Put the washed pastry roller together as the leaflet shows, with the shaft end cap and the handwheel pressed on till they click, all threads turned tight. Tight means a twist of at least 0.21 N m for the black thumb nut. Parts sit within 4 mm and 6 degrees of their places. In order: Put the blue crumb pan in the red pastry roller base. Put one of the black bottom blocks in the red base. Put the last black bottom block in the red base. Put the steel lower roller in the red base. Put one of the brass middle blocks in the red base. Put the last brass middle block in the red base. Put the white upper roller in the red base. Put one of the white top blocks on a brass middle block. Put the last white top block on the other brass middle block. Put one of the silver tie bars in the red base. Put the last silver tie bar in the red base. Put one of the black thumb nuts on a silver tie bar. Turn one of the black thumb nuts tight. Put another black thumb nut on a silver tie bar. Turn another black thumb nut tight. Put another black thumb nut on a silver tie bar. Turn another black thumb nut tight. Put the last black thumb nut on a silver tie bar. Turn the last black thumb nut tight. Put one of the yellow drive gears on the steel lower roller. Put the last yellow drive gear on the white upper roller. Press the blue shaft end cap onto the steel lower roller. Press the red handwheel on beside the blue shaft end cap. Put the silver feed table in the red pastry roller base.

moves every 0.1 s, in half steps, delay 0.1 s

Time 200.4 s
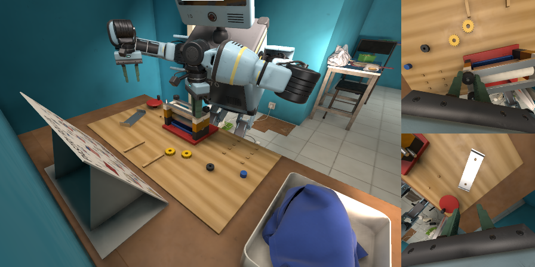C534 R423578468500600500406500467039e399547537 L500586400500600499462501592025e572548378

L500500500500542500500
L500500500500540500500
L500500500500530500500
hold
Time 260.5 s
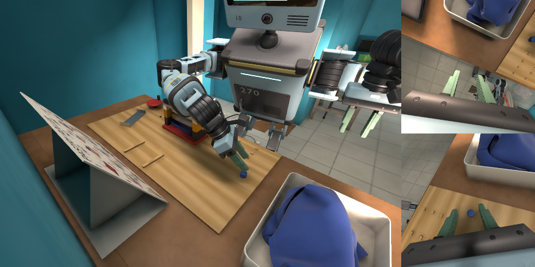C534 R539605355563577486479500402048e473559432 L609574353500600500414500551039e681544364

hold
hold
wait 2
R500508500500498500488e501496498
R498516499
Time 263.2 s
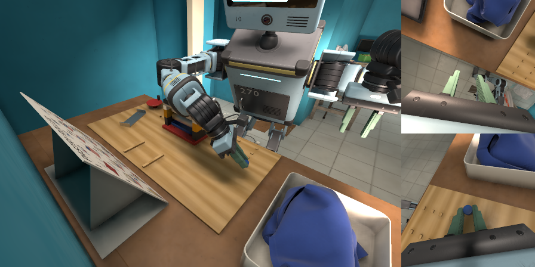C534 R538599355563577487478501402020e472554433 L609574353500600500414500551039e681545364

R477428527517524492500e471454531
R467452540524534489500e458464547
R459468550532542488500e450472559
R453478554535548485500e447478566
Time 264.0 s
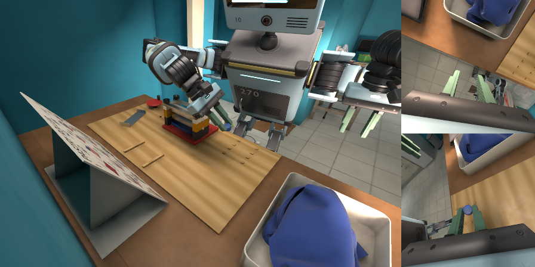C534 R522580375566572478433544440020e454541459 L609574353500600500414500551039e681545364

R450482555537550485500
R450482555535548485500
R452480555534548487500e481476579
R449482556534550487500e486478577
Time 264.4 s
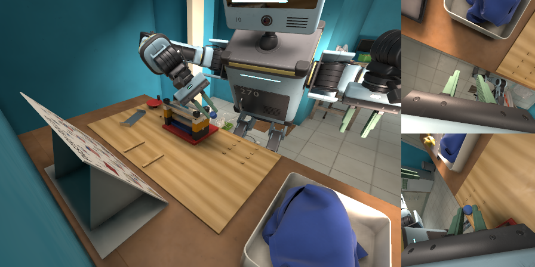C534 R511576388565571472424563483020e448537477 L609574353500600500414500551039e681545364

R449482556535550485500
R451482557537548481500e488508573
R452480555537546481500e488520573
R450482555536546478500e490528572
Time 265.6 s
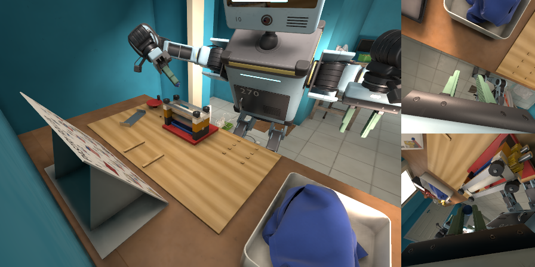C534 R478564425563565457505551586020e447550524 L609574353500600500414500551039e681545364

R450482555533546473500
R450482555533546473500
R450484555533544475500
R457500549529540478500
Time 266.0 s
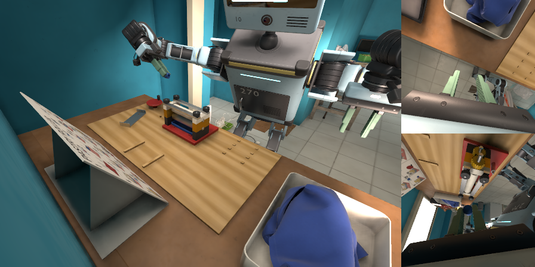C534 R467560438560564451544524586020e451555534 L609574353500600500414500551039e681545364

R463520541526534481500
R474548530520524485500
R483576519511514490500
R492602509506506496500
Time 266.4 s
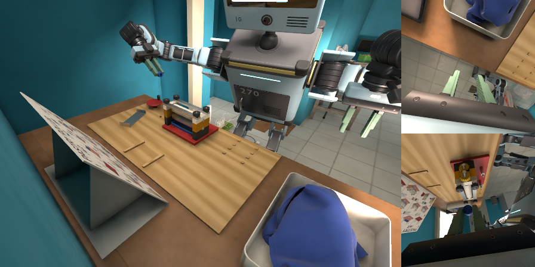C534 R460567446557564449565502576020e455559542 L609574353500600500414500551039e681545364

R497618503
R501618498
R504610495
R507588494499502502500
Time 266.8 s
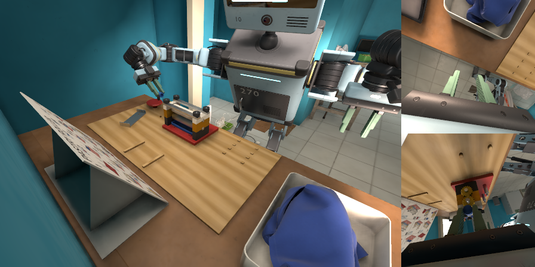C534 R460592446557564450566500575020e458561545 L609574353500600500414500551039e681545364

R509564493
R509536493
R508516492
R504506495
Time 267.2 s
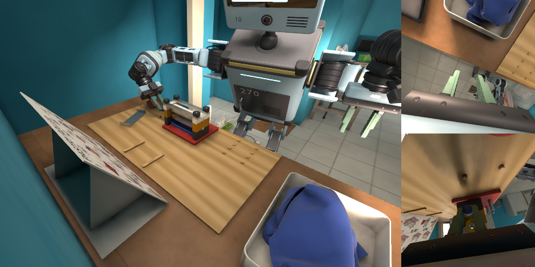C534 R462604445557565449566501575020e457561545 L609574353500600500414500551039e681545364

hold
hold
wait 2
R503498499
R505498498499500497500
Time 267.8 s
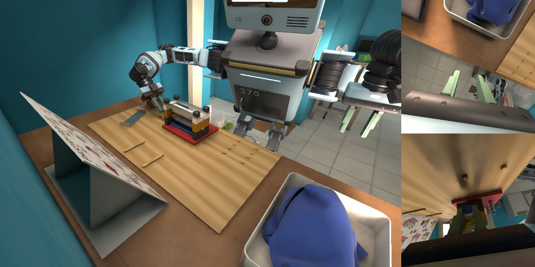C534 R462604445557565449566501575020e457561544 L609574353500600500414500551039e681545364

R506498496
R507500494
R509500493
R509500493
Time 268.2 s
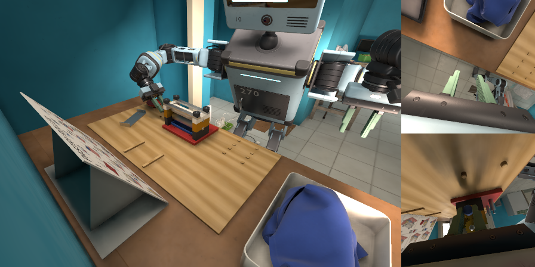C534 R464604443557564449567500575020e457561544 L609574353500600500414500551039e681545364

R508500492
R508500492
R508500492
R507500494
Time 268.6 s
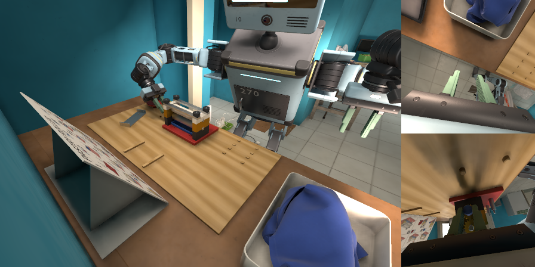C534 R465604442557564449567500575020e456561543 L609574353500600500414500551039e681545364

R507500494
R508500492
R508500492
R507500494
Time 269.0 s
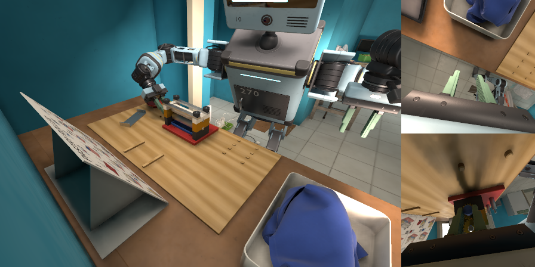C534 R467604441557564449566501575020e456561542 L609574353500600500414500551039e681545364

R507500494
R500500500
hold
hold
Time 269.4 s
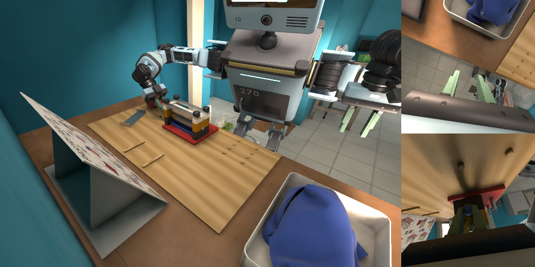C534 R467604440557564449566501575020e456560542 L609574353500600500414500551039e681545364

hold
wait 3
R503500497
R504500495
R507500494
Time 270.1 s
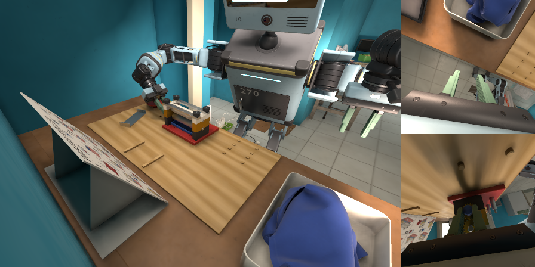C534 R467604440557564449567500575020e456560542 L609574353500600500414500551039e681545364

R509500493
R510500491
R511502490
R514502489
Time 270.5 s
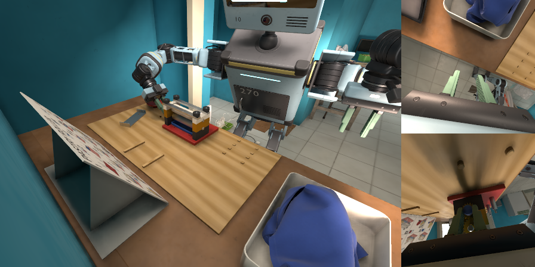C534 R467604440557565449567501575020e455560542 L609574353500600499414501551039e681545364

R501500498500500500500
hold
R503500499
hold
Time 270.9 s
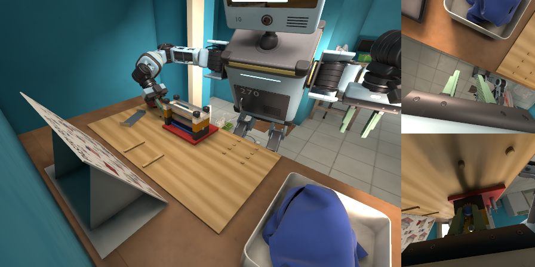C534 R467604440557565449566501575020e456560542 L609574353500600500414500551039e681545364

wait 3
R500502500
R498502504
R496502505
R493502506
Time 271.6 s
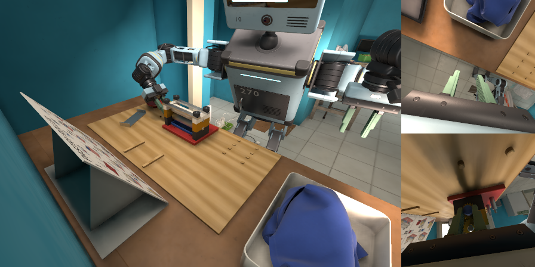C534 R467604440557565449566501575020e456560542 L609574353500600500414500551039e681545364

R492502508
R492502508
R500500500500500500500
hold
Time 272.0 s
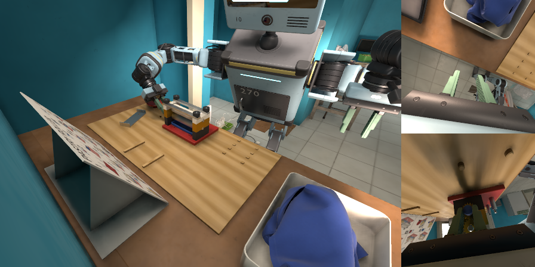C534 R467604441557564449566501575020e456560542 L609574353500600500414500551039e681545364

hold
hold
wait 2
R499500502500500500540
R499502502500500500540
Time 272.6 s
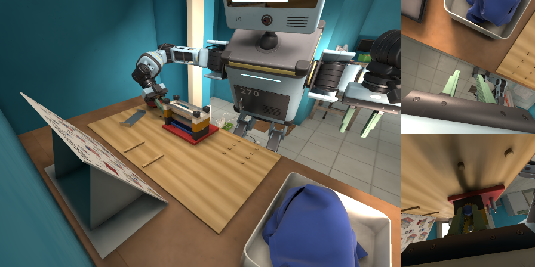C534 R467604441557564449566501575020e456560542 L609574353500600500414500551039e681545364

R499502502500500500540
R500500500500500500540
R500498500500500500540
R500500500500500500536
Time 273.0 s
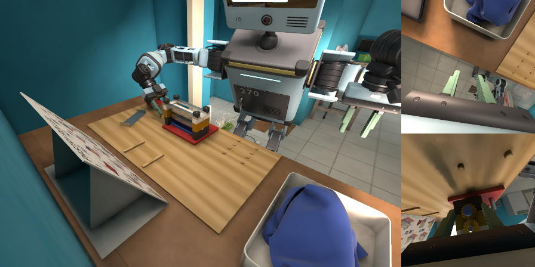C534 R467604441557564449566501575075e456560542 L609574353500600500414500551039e681545364

hold
hold
hold
R497496501
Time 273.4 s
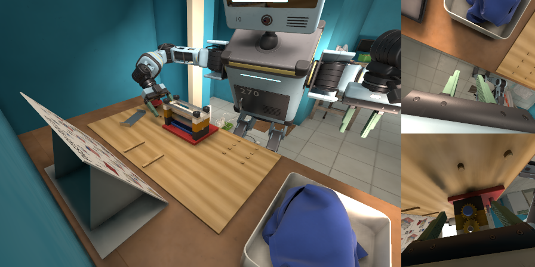C534 R467604441557564449566501575104e456560542 L609574353500600500414500551039e681545364

R493490506
R486482511503498503500
R481472518505496509500
R482464516507492518500
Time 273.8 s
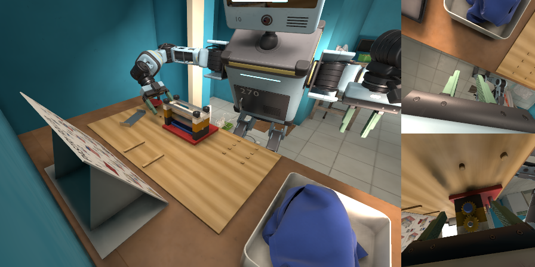C534 R464600443556567451565501576104e457560543 L609574353500600500414500551039e681545364

R484458513513488530500
R490456502518484538500
R498460490521482546500
R505464478523480552500
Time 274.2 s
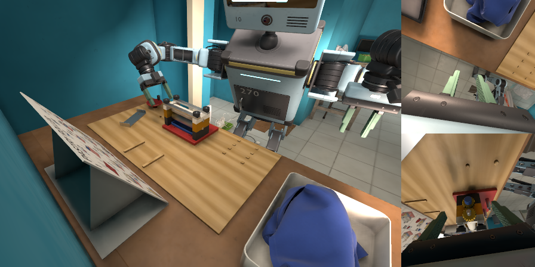C534 R462591444539586466555508583104e453557537 L609574353500600500414500551039e681545364

R511466470524478554500
R510466467523478553500
R510466467523480552500e474454399
R511466465523480552500e482444396
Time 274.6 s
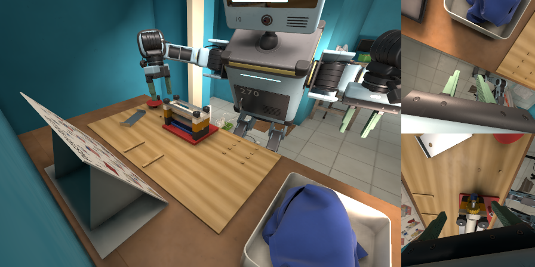C534 R463583437504599487537511592104e445549517 L609574353500600500414501551039e681545364

R511464465523480552500
R510466467523480552500
R508468466522480549500
R508474471518484543500
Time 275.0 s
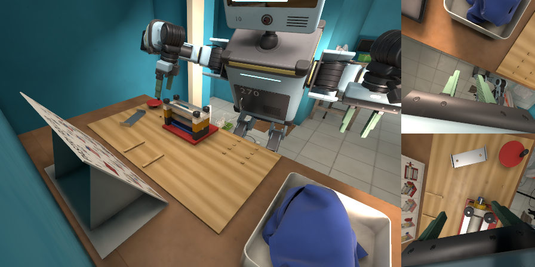C534 R465576431471596500521506598104e444541499 L609574353500600500414501551039e681545364

R507484479514488532500e516466437
R504494486510492522500e512476462
R501502492506496511500e507488479
hold
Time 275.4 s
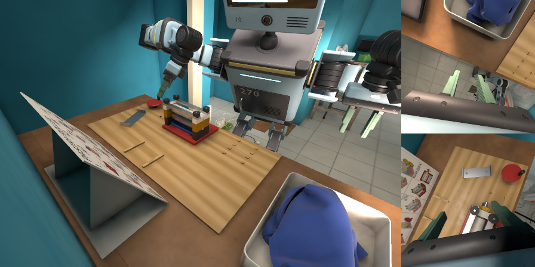C534 R466574426450587507512499599104e448533483 L609574353500600500414500551039e681545363

hold
hold
B500498495
B500494482
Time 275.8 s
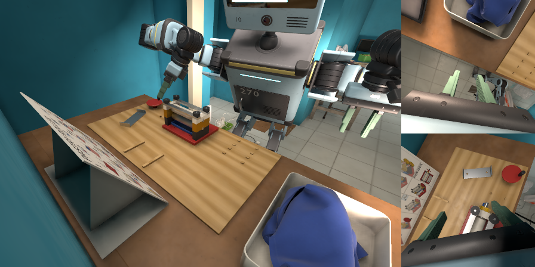C534 R466574427450586507513499599104e448533484 L609574353500600500414500552039e680545363

B500489466
B500484451
B500480440
B500478435
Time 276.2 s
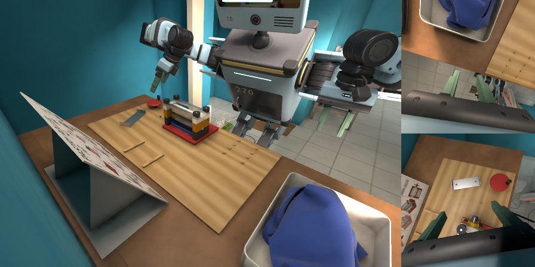C534 R454574448452587514526499596104e444533508 L585574356500600500423500563039e657545356

B500478436
R500500500 B500480442
B500484453
B500489467
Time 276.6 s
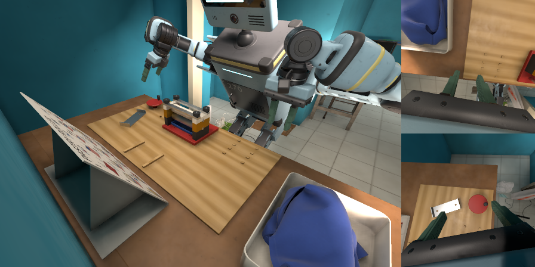C534 R442574478455587522543499590104e443533539 L555574364500600499435501576039e626545351

B500495484
hold
hold
hold
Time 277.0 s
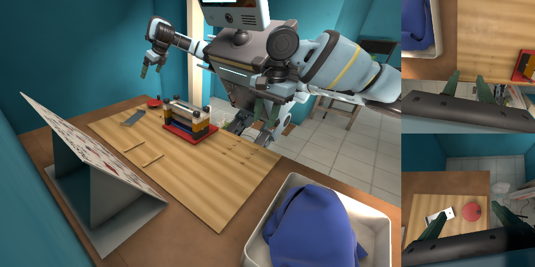C534 R442574483456587523545499589104e444533544 L551574366500600499437501578039e621545351

hold
R500508500
R501518498
R501538498
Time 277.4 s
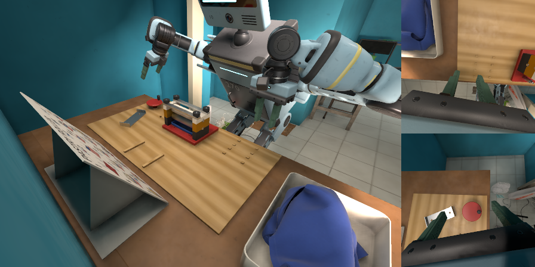C534 R442576483456587523545499589104e444534543 L551574365500600500437500578039e622545350

R501556498
R501572498500498500500e497510497
R502580496e496510494
R502570496499498502500e493522491
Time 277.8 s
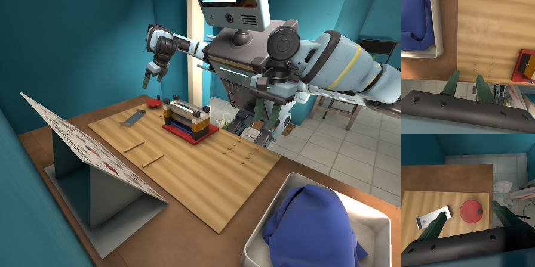C534 R442591482455586523545499589104e442537542 L551574365500600499437500578039e622545350

R503558499e493526491
R502538501e497512497
R500520500e499506497
R500508500
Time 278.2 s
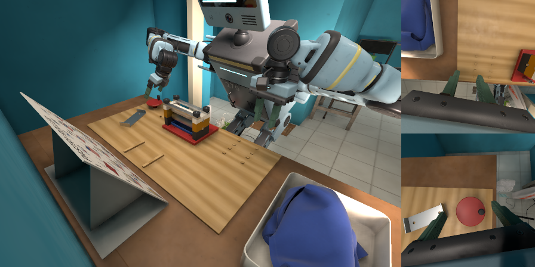C534 R442599482455586523544499590104e441540541 L551574365500600500437500578039e622545350

R500502500
hold
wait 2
R499510502
R499522502500498500500
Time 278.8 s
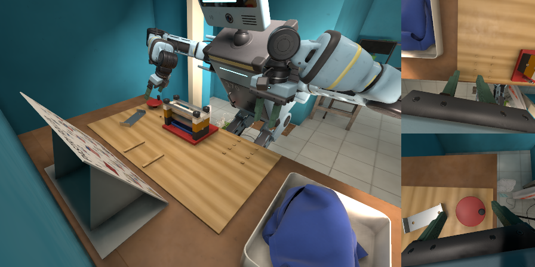C534 R442600482455586523544500590104e441541541 L551574365500600500437500578039e622545350

R499536502500496500500
R497546503
R497546501500498500500
R500538500
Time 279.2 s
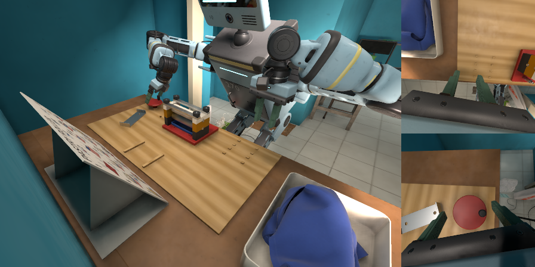C534 R442609483454586522543499590104e440546541 L551574365500600500437500578039e622545350

R500526500
R500514500
R500506500
hold
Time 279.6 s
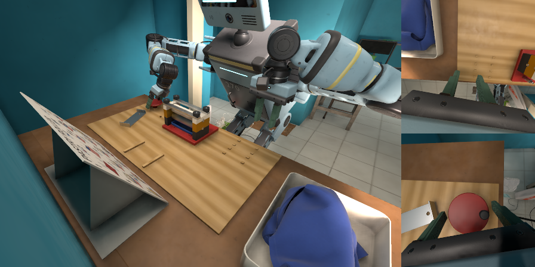C534 R442614482454586522542500591104e440548540 L551574365500600500437500578039e622545350

hold
R500500500500500500466 L500500500500500500491
hold
hold
